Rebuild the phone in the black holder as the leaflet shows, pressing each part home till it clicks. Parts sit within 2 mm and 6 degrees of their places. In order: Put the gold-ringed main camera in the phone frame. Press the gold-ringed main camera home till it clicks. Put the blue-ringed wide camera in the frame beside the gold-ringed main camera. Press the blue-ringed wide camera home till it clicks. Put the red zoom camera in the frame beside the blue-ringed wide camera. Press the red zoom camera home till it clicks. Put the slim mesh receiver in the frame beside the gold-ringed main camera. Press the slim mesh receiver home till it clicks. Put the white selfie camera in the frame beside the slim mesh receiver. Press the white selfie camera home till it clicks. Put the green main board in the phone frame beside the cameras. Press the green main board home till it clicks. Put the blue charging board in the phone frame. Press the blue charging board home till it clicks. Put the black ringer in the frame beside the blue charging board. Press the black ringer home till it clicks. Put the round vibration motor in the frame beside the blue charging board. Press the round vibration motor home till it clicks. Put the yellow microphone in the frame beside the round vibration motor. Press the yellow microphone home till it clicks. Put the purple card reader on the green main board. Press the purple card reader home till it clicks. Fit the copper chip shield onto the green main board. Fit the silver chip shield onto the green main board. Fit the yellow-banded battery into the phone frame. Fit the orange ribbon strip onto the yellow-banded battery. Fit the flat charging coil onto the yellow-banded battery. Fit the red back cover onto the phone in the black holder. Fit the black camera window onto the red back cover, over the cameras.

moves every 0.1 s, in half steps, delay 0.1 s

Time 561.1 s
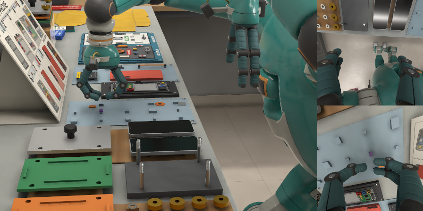C523 R465625562500600500401500511013t500485629i512515631m488515630e497566630 L541583499500600500489500599126t500575645i512426647m488426647e563551432

R497502497
hold
hold
R500504500
R499514496500502500500
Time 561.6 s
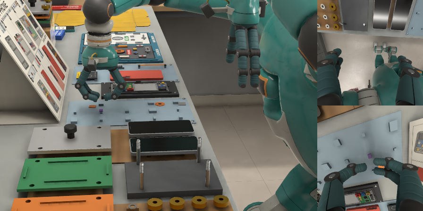C523 R464625561500600499401500511013t500485629i512515631m488515630e497567629 L541583499500600500489500599126t500575645i512426647m488426647e563551432

R500524490500504500500
R500524492
R500518498
R500512500
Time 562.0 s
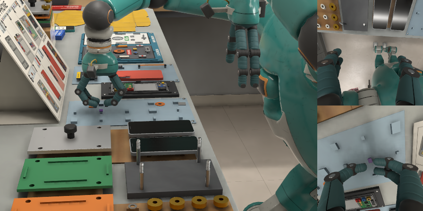C523 R464629559500600499401500513013t500485629i512515631m488515630e497569628 L541583499500600500489500599126t500575645i512426647m488426647e563551432

R500508500
R500506500
hold
hold
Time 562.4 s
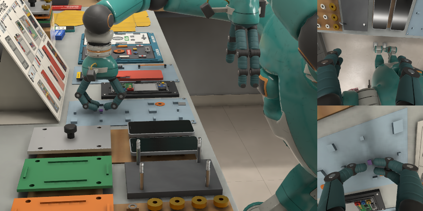C523 R464631560500600499401500513013t500485629i512515631m488515630e496570628 L541583499500600500489500599126t500575645i512426647m488426647e563551432

hold
Rt500504500i500495500m500495500
hold
Ri500495500m500495500
Rt500504500i500495500m500495500
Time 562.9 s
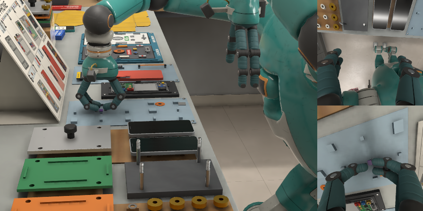C523 R464631560500600499401500513006t500488630i512511631m488511631e496570628 L541583499500600500489500599126t500575645i512426647m488426647e563551432

Ri500495500m500495500
Rt500501500i500498500m500495500
Rt500500499i500498499m500500499
Rt500502498i500497498m500500499
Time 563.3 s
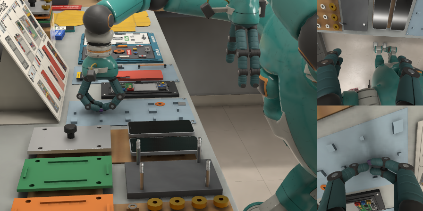C523 R464631560500600499401500513001t500489630i512509632m488506631e496570628 L541583499500600500489500599126t500575645i512426647m488426647e563551432

hold
Rt500504498i500496498m500499500
hold
hold
R500490500t500503498
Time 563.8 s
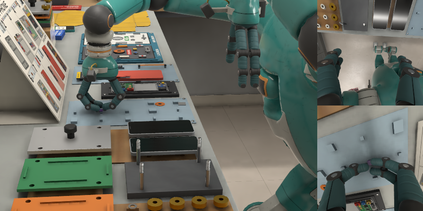C523 R464631560500600499401500513001t500489630i512509631m488506630e496570628 L541583499500600500489500599126t500575645i512426647m488426647e563551432

R501480506
R507472523e505474523
R518470543e512472544
R525476560500498500500
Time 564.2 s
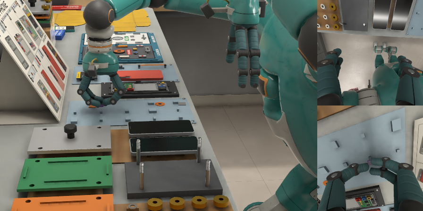C523 R465627562500600499401500513001t500489630i512509632m488506630e497567630 L541583499500600500489500599126t500575645i512426647m488426647e563551432

R528488572
R529496576502498500500
R531500575502496500500
R530502573
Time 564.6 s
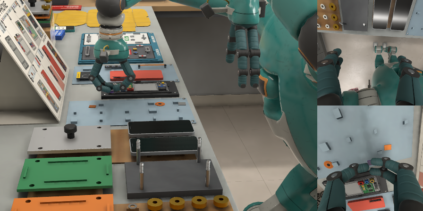C523 R471624577499600500401499511001t500489630i512509632m488506630e501565646 L541583499500600500489500599126t500575645i512426647m488426647e563551432

R528502574500498498500
R528504572500498498500
R526506564500498500500
R519510547500498500500e529496541
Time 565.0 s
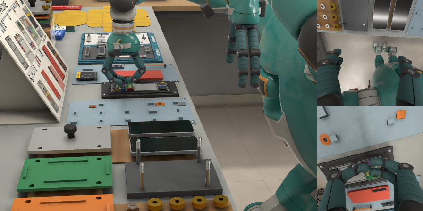C523 R477625593500600499400500509001t500489630i512509632m488506630e509565661 L541583499500600500489500599126t500575645i512426647m488426647e563551432

R510516528e517496521
R505516511
R500516502
R500512500
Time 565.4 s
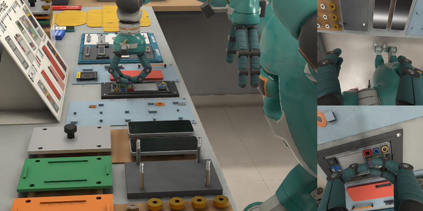C523 R480628600499600499400500508001t500489630i512509632m488506630e514564668 L541583499500600500489500599126t500575645i512426647m488426647e563551432

R500508500
R500504500
R500502500
R500502500
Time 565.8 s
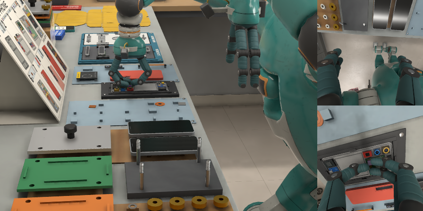C523 R480630600500600499400500508001t500489630i512509632m488506630e513565668 L541583499500600500489500599126t500575645i512426647m488426647e563551432

hold
Rt500502499i500495497
hold
Ri500496498
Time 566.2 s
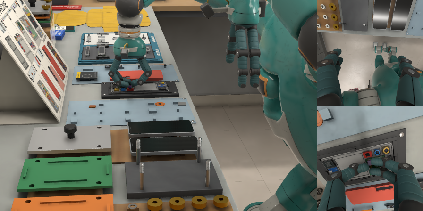C523 R480630600500600499400500508001t500489630i512509632m488506630e513565668 L541583499500600500489500599126t500575645i512426647m488426647e563550432

Rt500501500i500499499
Rt500499500i500501500m500501500
R498498500t500498500i500503500m500503500
Rt500496500i500504500m500504500
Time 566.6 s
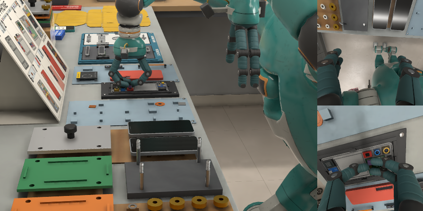C523 R480630600500600499400500508001t500489630i512509631m488506630e513565668 L541583499500600500489500599126t500575645i512426647m488426647e563550432

R500500500t500496500i500505500m500507501
Rm500506501
Ri500502499
Rm500503500
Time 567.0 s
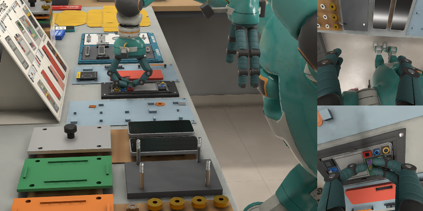C523 R480630600500600499400500508010t500485630i512514631m488512631e513565668 L541583499500600500489500599126t500575645i512426647m488426647e563550432

hold
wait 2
R500498500
R500492500501500504500
R498488498502500510500
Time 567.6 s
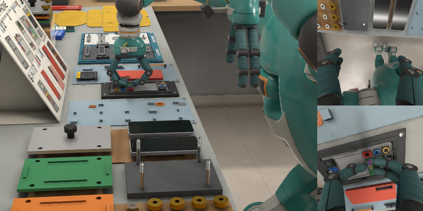C523 R480629600499600499400499508013t500484630i512514631m488514631e513565668 L541583499500600500489500599126t500575645i512426647m488426647e563551432

R489492494501498514500
R478500493501500514500
R482506494500500508500
R493512497
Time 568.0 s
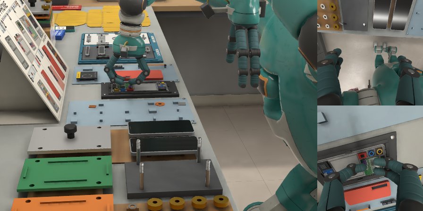C523 R477628599490599500401490508013t500484630i512514631m488514631e513564667 L541583499500600500489500599126t500575645i512426647m488426647e563550432

R498516500
R500522500
R500528500
R498530502
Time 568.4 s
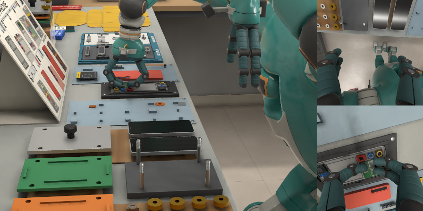C523 R477630599489599500401489508011t500487626i512514630m488514631e513566667 L541583499500600500489500599126t500575645i512426647m488426647e563550432

R497528503
R497528503502500500500t500497506
Rt500496507i500500501
Rt500496508
Rt500495509i500500502m500500501
Rt500494509
R497526503t500493510
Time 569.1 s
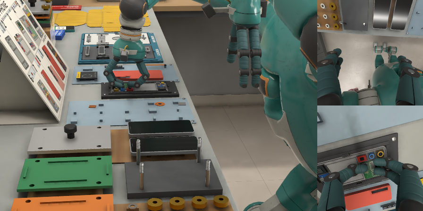C523 R477631599489599500401489508010t500487626i512514630m488515630e513566667 L541583499500600500489500599126t500575645i512426647m488426647e563551432

R497506503
R497486503t500492510
R498480509501500496500t500492508
R501478516500500492500i500500499
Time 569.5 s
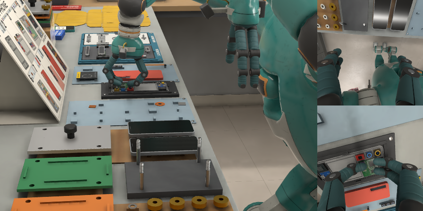C523 R476628599490600500401490508015t500482634i512514632m488515631e513565667 L541583499500600500489500599126t500575645i512426647m488426647e563551432

R502476518500500490500t500502497
R501476516500500490500t500505494
R499476513498500492500t500505494
R500476510499500494500
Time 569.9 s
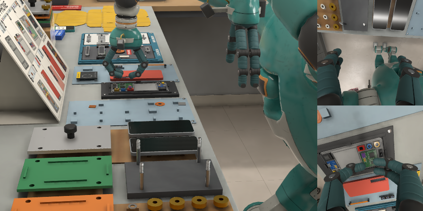C523 R477623603497600500400497508014t500483632i512514631m488515631e514564668 L541583499500600500489500599126t500575645i512426647m488426647e563550432

R501482506
R500490502
R498494500
hold
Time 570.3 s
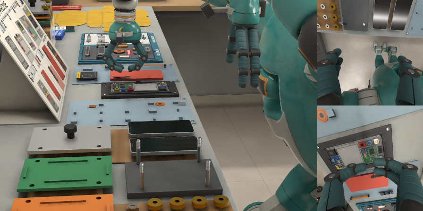C523 R477620604499600499400499508013t500484630i512514631m488515631e515563669 L541583499500600500489500599126t500575645i512426647m488426647e563550432

R500500500
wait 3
Rt500493506i500507506m500506506
Rt500475516i500525516m500525516
Rt500455517i500541517m500541517
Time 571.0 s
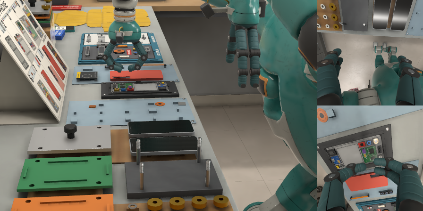C523 R477620604499600499400499508019t500481633i512517634m488517634e515563669 L541583499500600500489500599126t500575645i512426647m488426647e563550432

Rt500452510i500548510m500548510
Rt500463501
Rt500480497i500522498m500522497
hold
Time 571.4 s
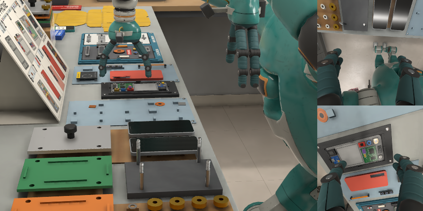C523 R477620604499600499400499508119t500430647i512566648m488566649e515563669 L541583499500600500489500599126t500575645i512426647m488426647e563550432

Rt500497499
Rt500504500i500497500m500497500
R497494495500494500500t500512500i500489500m500488500e496492493
R494490489500486500500t500512500i500489500m500488500e494492489
